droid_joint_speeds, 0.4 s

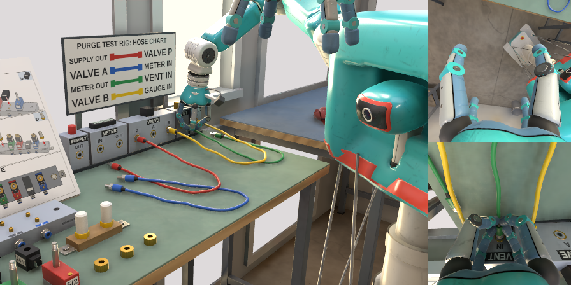R joints 51 115 -79 117 90 -54 34, 297 -572 44, 6 -12 -99, 96 -27 9, 10, tips 0 -9 120, 8 0 119, 0 14 122, -15 0 122. L joints 125 58 -83 98 -52 97 -22, 390 151 357, 0 0 -100, 0 -100 0, 126, tips 0 73 123, 73 0 123, 0 -73 123, -73 0 123. Torso joints 385. Base. Camera 624 591 392, -31 -90 -31, -95 31 3

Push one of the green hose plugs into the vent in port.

[-0.02, 0.04, 0.00, 0.12, -0.04, 0.01, 0.09, 1.00, 0.000, 0.000, 0.000, 0.000, 0.000, 0.000, 0.000, 0.000, 0.000, 0.000, 0.000, 0.000, 0.00, 0.02, 0.00, 0.02, 0.00, 0.00, 0.00, 0.00, 0.000, 0.000, 0.000, 0.000, 0.000, 0.000, 0.000, 0.000, 0.000, 0.000, 0.000, 0.000, 0.000, 0.000, 0.000, 0.000]
